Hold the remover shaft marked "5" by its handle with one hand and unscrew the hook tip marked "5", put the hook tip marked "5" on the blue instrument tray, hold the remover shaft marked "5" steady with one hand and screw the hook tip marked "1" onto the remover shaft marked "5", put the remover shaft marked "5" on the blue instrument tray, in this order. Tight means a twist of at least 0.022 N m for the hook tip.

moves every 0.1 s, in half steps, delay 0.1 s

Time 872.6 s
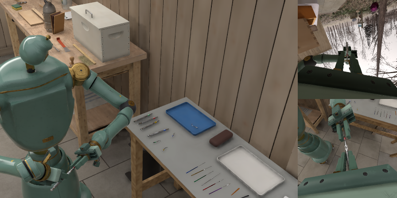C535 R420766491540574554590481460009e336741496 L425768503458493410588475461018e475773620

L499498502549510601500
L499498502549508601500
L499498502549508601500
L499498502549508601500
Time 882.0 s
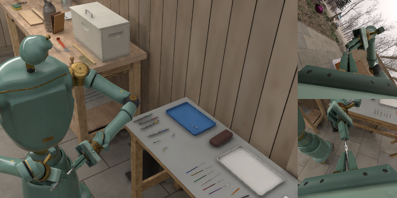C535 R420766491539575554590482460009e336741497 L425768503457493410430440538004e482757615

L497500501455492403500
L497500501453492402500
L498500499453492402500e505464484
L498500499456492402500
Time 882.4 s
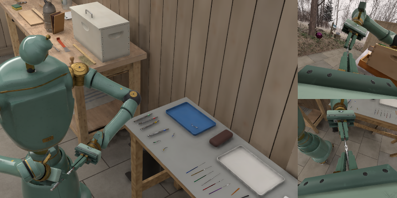C535 R420766491539575554590481460009e336741497 L425768503457493410410514541004e483751613

L498500499456492402500
L497500501455494403500
L497498501453494402500
L497500501464494423500e499472486
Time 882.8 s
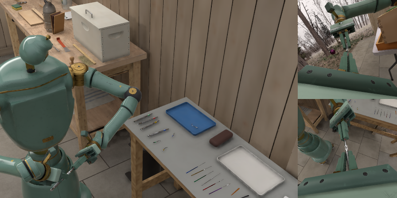C535 R420766491540575553590481460009e336741496 L425768503457493410443579521004e483744610

L498500499483496462500
L498500499496500488500
hold
hold
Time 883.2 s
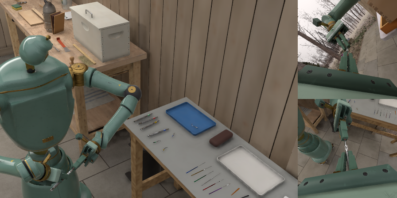C535 R420766491540575553589481459009e336741496 L425768503458493410466593509004e483742609

hold
L497500501502500501530
hold
hold
hold
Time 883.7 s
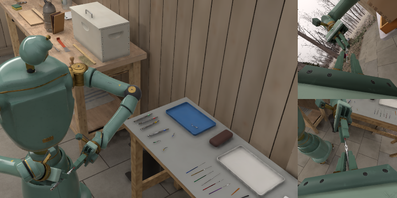C535 R420765491540574554590481460009e336741496 L425768503458493410465593509034e483742609

hold
hold
L499498502520504537500
L499498502537508575500
L501498503544508594500e499528513
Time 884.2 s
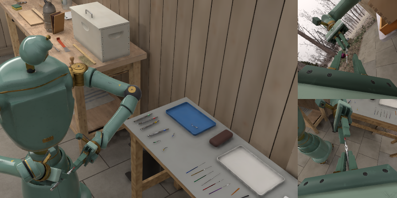C535 R420766491540574554590481460009e336741496 L425768503457494410449584518034e483745610

L502500501544506594500
L500498500544508594500
L499500502544508594500
L501498503546508595500e497528512
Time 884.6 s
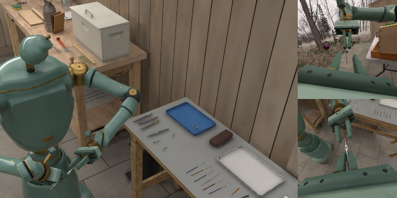C535 R420766491540574554590481460009e336741497 L425768503457494410412524541034e482752613

L499498502544508594500
L499498502544508594500
L499498502544506594500
L502498501546506595500e494528510
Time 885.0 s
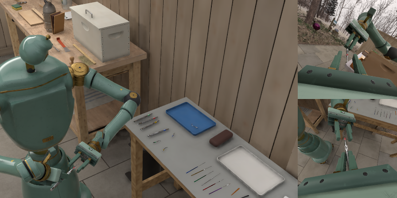C535 R420766491540574554590481460009e336741497 L425768503457493410423450541034e481758615

L499498502544508594500
L499500502544508594500e488534512
L499500502544508594500
L500498500544508594500
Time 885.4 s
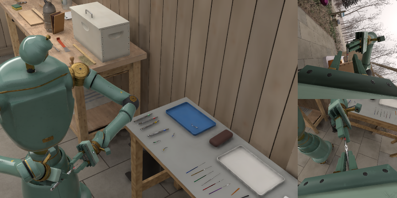C535 R420765491540574554590481460009e336741497 L425768503457493410478404518034e479765618

L500500500544508594500
L502498501544508594500
L499498502545508592500
L499498502545508592500
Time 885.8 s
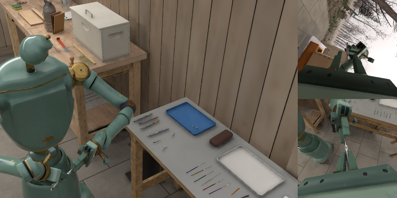C535 R420766491540574554590481460009e336741497 L425768503457492410545412486034e476772619

L499498502544508594500
L499500502544508594500
L497496501539508586500
L496498502514510559500
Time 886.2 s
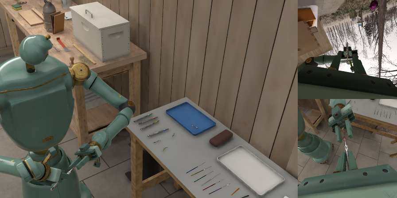C535 R420766491540574554590481460009e336741497 L425768503457492410587468462034e475774620

L501502503483508532500
L508510502468504518500e366636511
L509512501465502516500
L504514500463502515500
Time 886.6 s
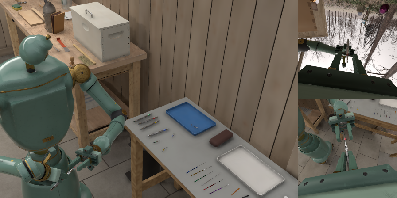C535 R420766491540574554590481460009e336741497 L425769503456473414590487458034e452796621

L503512499463502515500
L500512496466502515500
L500510493466504515500
L498508492465504516500
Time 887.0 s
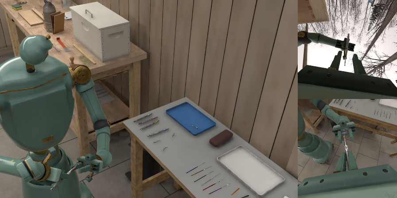C535 R420766491540574554590481460009e336741497 L425771502458448426590487458034e435802613

L496506491465504516500
L493504491465504516500
L493504491466504515500
L494504490468504514500
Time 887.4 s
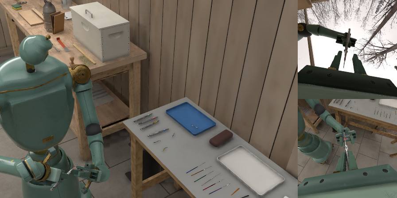C535 R420766491540574554590481460009e336741496 L424773500463426443590486459034e429797598

L494502490471506513500
L497500493479504511500
L499498497490500506500
hold
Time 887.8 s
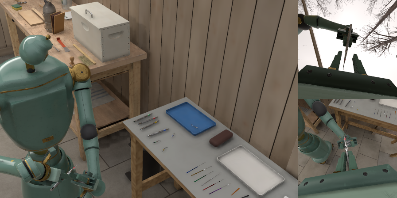C535 R420766491540574554590481460009e336741497 L424773498468415458590487458034e427785583

hold
hold
hold
L499498502
L497496501500502500490
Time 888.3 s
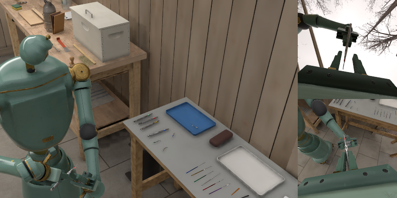C535 R420766491540574554590481460009e336741497 L424773498468415459590486459034e427785583

L487482490501504498500
L476466481502506497500
L478466482
L487478490
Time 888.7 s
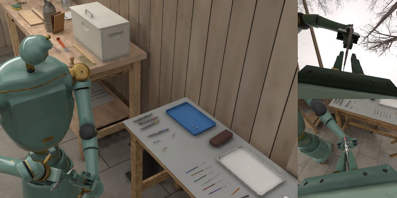C535 R420766491540574554590481460009e336741497 L421769496466415459589486456024e426785583

L496488495
hold
hold
L499500502500500500496
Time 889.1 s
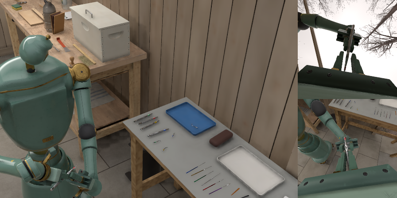C535 R420766491540574554590481460009e336741497 L420767494466416459589486456024e426785583

hold
L499500502500500500480
hold
L499498502
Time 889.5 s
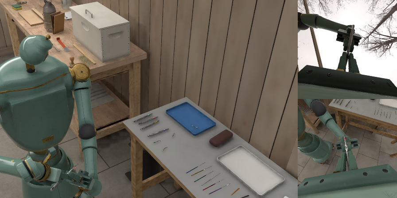C535 R420766491539574554590481460009e336741497 L420767494466415459589486456007e426785583

hold
hold
hold
R500500500500500500525
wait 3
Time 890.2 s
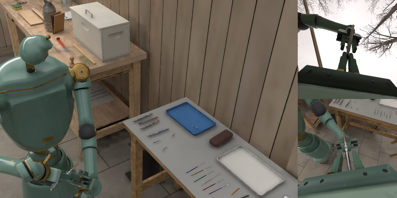C535 R420766491539574554590482460034e336741497 L420767494466416459589486456007e426786583

hold
R499498502
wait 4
R499498502
hold
hold
R487470487498500499516
R477442472
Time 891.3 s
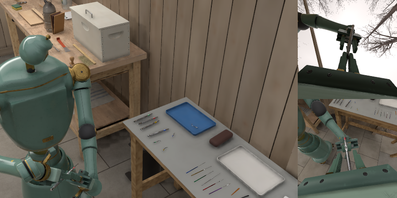C535 R419764490540574554590481460035e336740496 L420767494466416459589486456007e426786583

R470426464
R472430465 L503500507499500497500
R472432465 L521506531504498486500
R475436469 L540512559508498475500
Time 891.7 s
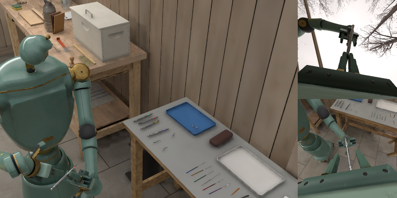C535 R413749482540574554590481460050e336728496 L421767496463417458588482456007e428789587

R483454481500500500500 L552514580511498467500
L555514587511498462500
L557516588509498461500
L559518589509498461500
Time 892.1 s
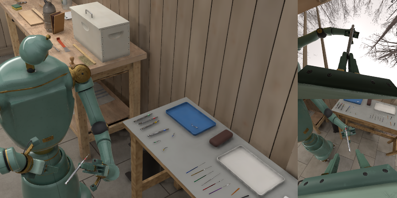C535 R411743479540574554590481460050e337723497 L433771514444434450582464456007e443798610

L562516591510498464500e569496595
L563516593510498464500
L563514593510498464500
L564514592509498466500
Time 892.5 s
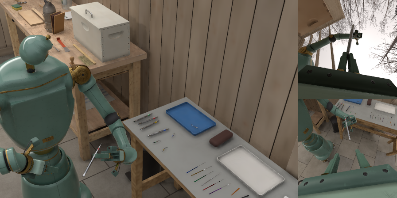C535 R411744479540575554590481460050e337723497 L446775533431455444572448454007e457795631

L565516590509500466500
L565516590509500466500
L567516591509498466500
L567514591509498466500
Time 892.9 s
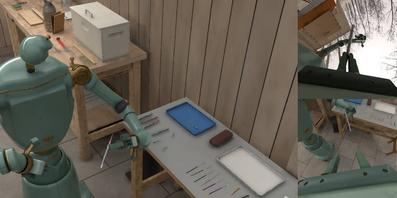C535 R411744479540575554590481460050e337723497 L460779552423478440558435450007e468785648

L569514592509498466500
L570514590509498466500
L570516590509498466500
L570516593509498466500
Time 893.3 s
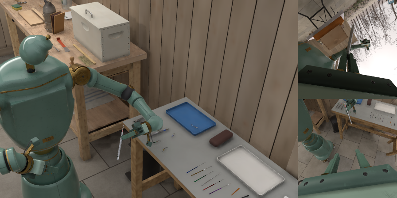C535 R411744479540575554590481460050e337723497 L474782571422502438541427446007e475771663

L571516591508498467500
L571516591509498466500
L573516592511498467500
L573516592512498465500
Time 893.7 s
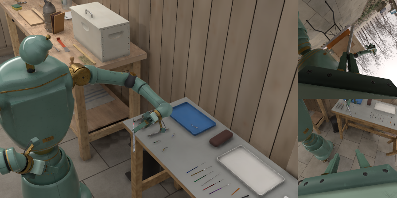C535 R411744479540575554590481460050e337723497 L489786590426525438524423441007e478756672

L573516592510498464500
L573516592510498464500
L573516592510496464500
L576518592511496462500
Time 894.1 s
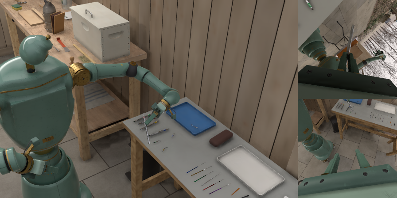C535 R411744479540575554590481460050e337723497 L504790609436548439506424435007e479741677

L576520592512498461500
L574520591512498461500
L573518588512496461500
L573518585512496461500
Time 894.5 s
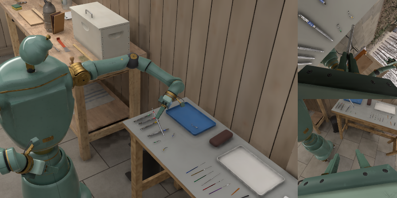C535 R411744479540575554590481460050e337723497 L519794628454568444487432428007e480728676

L571518584512496461500
L567520579511496462500
L564520576510496459500
L562520572510496459500
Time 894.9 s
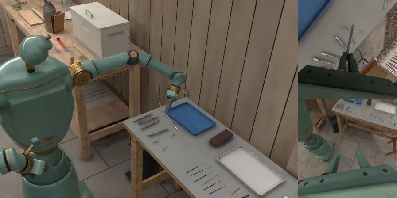C535 R411744479540575554590481460050e337723497 L533798645475582449471444423007e479725676

L560518568512496461500
L555518563512496461500
L551518558513496459500
L547518554512496461500
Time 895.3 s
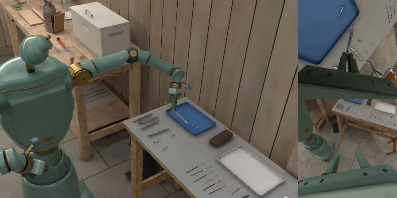C535 R411744479540575554590481460050e337723497 L544802658501590456459460418007e478722678

L544520547512496461500
L540520542512496461500
L535520535512496461500
L529520529512496461500
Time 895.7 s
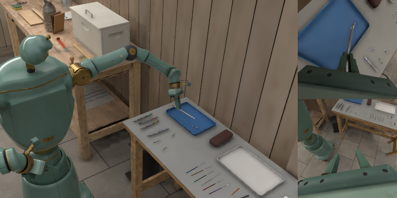C535 R411744479540575554590481460050e337723497 L552807666526590464452480414007e476719681

L523520523511496458500
L518520517512496461500
L510514511509496473500
hold
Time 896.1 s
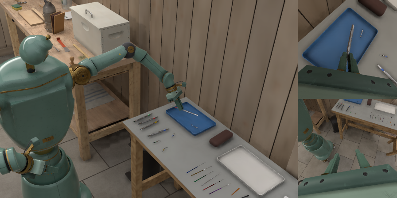C535 R411744479540575554590481460050e337723497 L555811670549583472452499412007e473719684

hold
hold
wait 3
R498500499 L501498498
L501498498498500499500
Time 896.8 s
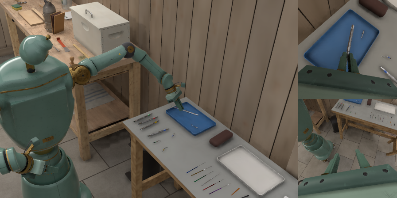C535 R411744479540575554590481460050e337723497 L556811670549582473452500412007e473719684

hold
hold
hold
L500522500
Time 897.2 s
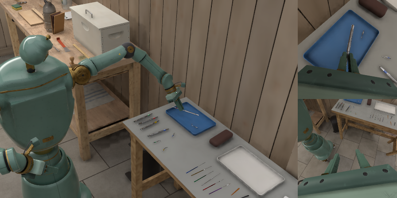C535 R411744479540575554590481460050e337723497 L556811670550582472452499412007e473719685

L501544498501502498500
R500500500 L502546497
L504532498
L503520499
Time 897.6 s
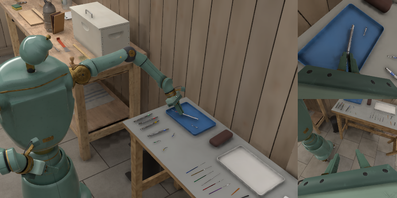C535 R411744479540575554590481460050e338723497 L556819669550582472451500413007e475726684

L503514499
L503508499
L500506500
hold
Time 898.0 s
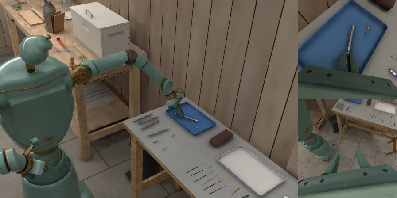C535 R411744479540575554590481460050e338723497 L557822669550582472451500413007e475728683

hold
hold
L500498500
L500496500500500500514
hold
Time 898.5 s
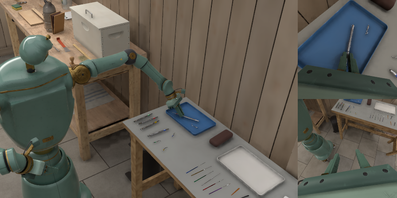C535 R411744479540575554590481460050e338723497 L557822669550582472451500413007e475728683

hold
hold
L497494501
L497476501
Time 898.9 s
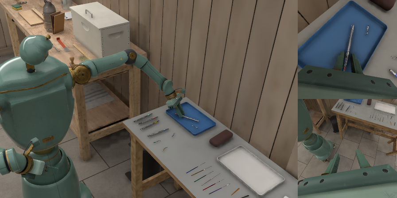C535 R411744479540575554590481460050e338723497 L557821669550582472451500413021e475728683

L495454501500500500538
L489438507
L481428512
L476420513
